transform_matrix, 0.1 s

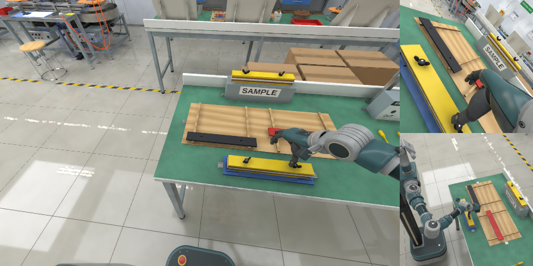R 496 -244 62, 2 1 -100, 87 49 3, 87, tips 18 -8 123, 24 94 126, 6 95 125, -10 40 66, -22 39 60. Base. Camera 127 7 573, 62 10 -78, 16 -99 0
matrix: -0.488 0.873 0.023 0.496 0.873 0.488 0.010 -0.244 -0.002 0.026 -1.000 0.062; gripper: 0.087; thumb: 0.018 -0.008 0.123; index: 0.024 0.094 0.126; middle: 0.006 0.095 0.125; ring: -0.010 0.040 0.066; little: -0.022 0.039 0.060
base: 0.000 0.000 0.000

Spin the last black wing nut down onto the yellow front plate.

matrix: -0.487 0.873 0.029 0.511 0.873 0.487 0.011 -0.256 -0.004 0.031 -1.000 0.064; gripper: 0.079; thumb: 0.018 0.001 0.124; index: 0.024 0.094 0.125; ring: -0.010 0.041 0.066; little: -0.021 0.039 0.060
